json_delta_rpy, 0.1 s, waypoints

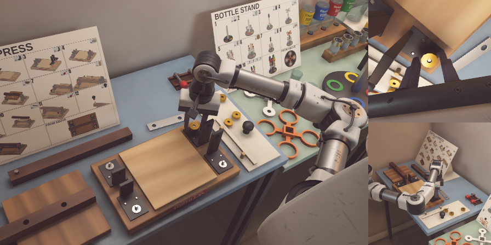R 696 -70 862, 0 0 -100, 57 82 0, 36. Base. Camera 145 398 1666, 53 -41 -74, -50 -86 12

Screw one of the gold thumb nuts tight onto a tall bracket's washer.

{"arm": {"position": {"x": 1.0, "y": 0.4, "z": -0.4}, "rotation": {"roll": -0.3, "pitch": 0.4, "yaw": 40.0}}, "base": {"forward": 0.5, "left": -0.3, "turn_left": 0.0}}
